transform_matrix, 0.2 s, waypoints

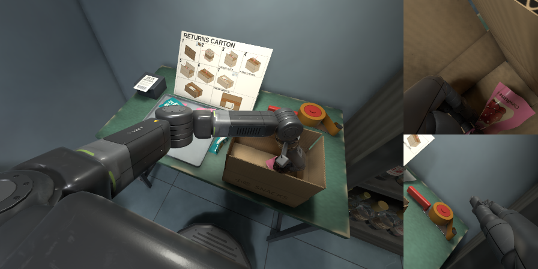R 427 -363 1041, 27 7 -96, 93 25 28, 30, tips 56 104 75, 27 144 97, 4 154 102, -17 145 98, -40 123 85. L 425 -130 812, -1 21 -98, -1 98 21, 1, tips 16 -31 123, 21 -48 125, 4 -46 125, -12 -47 121, -28 -90 109. Base. Head 22 53. Camera 71 25 1400, 54 23 -81, 38 -92 -1
right matrix: -0.261 0.927 0.271 0.427 0.965 0.250 0.075 -0.363 0.002 0.281 -0.960 1.041; gripper: 0.030; thumb: 0.056 0.104 0.075; index: 0.027 0.144 0.097; middle: 0.004 0.154 0.102; ring: -0.017 0.145 0.098; little: -0.040 0.123 0.085
left matrix: -1.000 -0.014 -0.006 0.425 -0.015 0.977 0.211 -0.130 0.003 0.211 -0.977 0.812; gripper: 0.001; thumb: 0.016 -0.031 0.123; index: 0.021 -0.048 0.125; middle: 0.004 -0.046 0.125; ring: -0.012 -0.047 0.121; little: -0.028 -0.090 0.109
base: 0.000 0.000 0.000
head: 0.392 0.924

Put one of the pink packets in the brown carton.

right matrix: -0.261 0.926 0.272 0.427 0.965 0.250 0.074 -0.363 0.001 0.282 -0.960 1.041; ring: -0.017 0.145 0.097
left matrix: -1.000 -0.015 -0.003 0.425 -0.015 0.978 0.208 -0.131 0.000 0.208 -0.978 0.802; gripper: 0.022; thumb: 0.015 -0.019 0.124; index: 0.022 -0.069 0.127; middle: 0.003 -0.073 0.127; ring: -0.014 -0.074 0.124
head: 0.391 0.924
